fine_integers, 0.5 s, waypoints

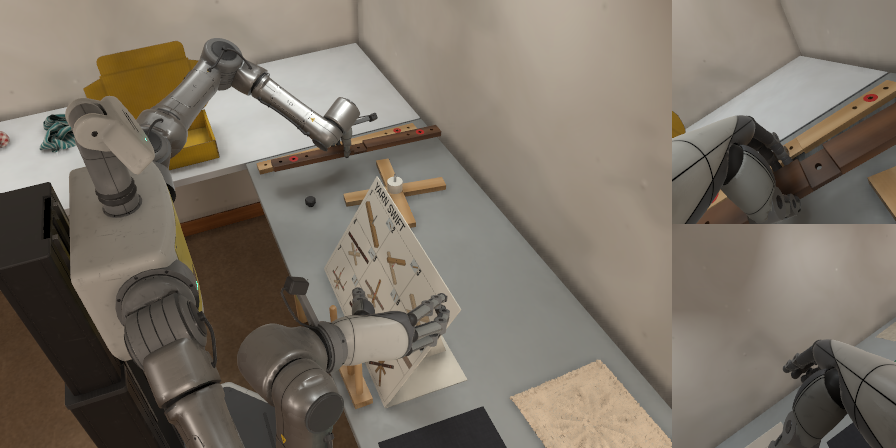R 422 -369 456, 53 73 -43, 81 -59 0, 104, tips 9 -10 133, 25 112 135, 7 113 135, -11 113 131. L 634 506 79, 10 5 -99, -1 -100 -5, 34, tips 14 -24 134, 26 -73 136, 7 -74 135, -11 -74 131. Base. Camera 193 -866 1125, 20 70 -69, 94 -33 -6
42206,-36852,45614,-20562,-10471,-13056,10370,876,-997,13307,2490,11225,13492,653,11269,13534,-1139,11309,13134,63433,50623,7870,-30887,154,-1546,3362,1419,-2384,13394,2600,-7339,13552,676,-7394,13511,-1080,-7426,13109,0,0,0

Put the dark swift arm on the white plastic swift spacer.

42234,-36862,45623,-20565,-10468,-13053,10370,877,-993,13308,2491,11221,13493,655,11266,13535,-1140,11305,13136,65367,48446,11295,-30595,5873,-1393,1888,1915,-6750,11680,2286,-4963,12730,577,-6002,13012,-1092,-6828,12954,-9,3,0
